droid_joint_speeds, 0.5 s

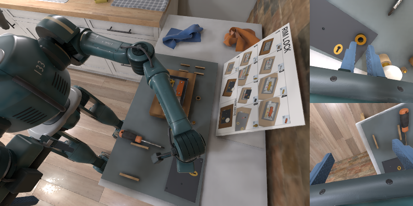R joints 110 41 -70 116 -61 111 -97, 329 -145 296, 0 1 -100, 0 100 1, 110. L joints 91 6 -94 50 -87 88 -109, 589 53 82, -1 1 -100, -45 89 1, 20. Torso joints 381. Base. Camera 577 -42 656, -27 39 -88, 89 44 -7

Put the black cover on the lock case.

[0.00, 0.00, 0.00, 0.00, 0.00, 0.00, 0.00, 0.00, -0.05, -0.02, -0.02, -0.03, -0.02, -0.05, -0.01, 0.82, 0.000, 0.000, 0.000, 0.000]
